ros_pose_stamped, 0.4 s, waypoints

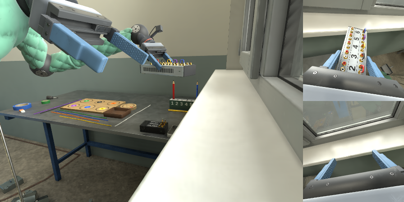R 497 118 360, 83 -9 -56, -10 -99 0, 110. L 458 601 309, 66 -38 -64, -50 -87 0, 75. Camera 614 -126 367, -28 92 -27, 96 28 -4
right_pose: {position: {x: 0.4971, y: 0.1181, z: 0.3597}, orientation: {x: 0.881, y: -0.044, z: 0.470, w: 0.025}}
right_gripper: {position: 0.1097}
left_pose: {position: {x: 0.4582, y: 0.6007, z: 0.3093}, orientation: {x: 0.875, y: -0.235, z: 0.409, w: 0.109}}
left_gripper: {position: 0.0749}

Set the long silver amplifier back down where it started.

left_pose: {position: {x: 0.4619, y: 0.7219, z: 0.2169}, orientation: {x: 0.904, y: -0.061, z: 0.422, w: 0.027}}
left_gripper: {position: 0.0649}
